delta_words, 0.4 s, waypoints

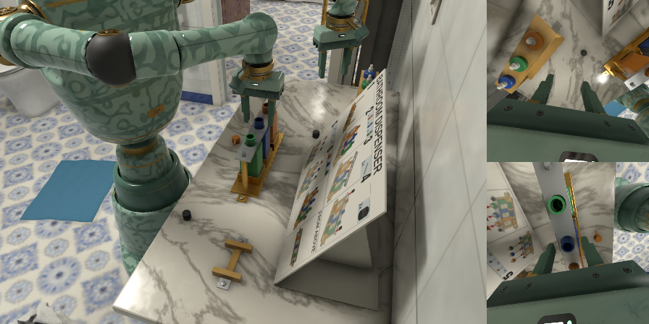R 16 496 721, 0 100 0, -95 0 32, 50. L 220 457 871, 1 100 0, -98 1 -19, 53. Base. Camera 638, -3 66 75, 100 4 0

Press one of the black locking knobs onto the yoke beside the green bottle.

R left 40 up 40 near 50 ccw 15 L up 1 B500500500
